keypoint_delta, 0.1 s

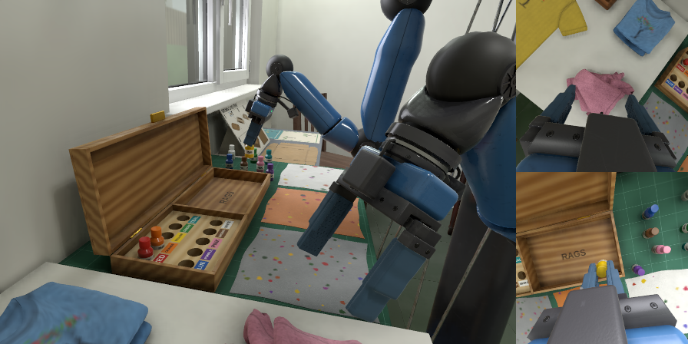R -13 233 969, -33 94 9, 25 -1 97, 19. L 87 196 280, -50 85 -16, -30 0 95, 94. Base. Camera 391, 1 33 95, 100 -4 0

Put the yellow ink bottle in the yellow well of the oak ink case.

R477500454501500500496501489 L500500500 B500500500
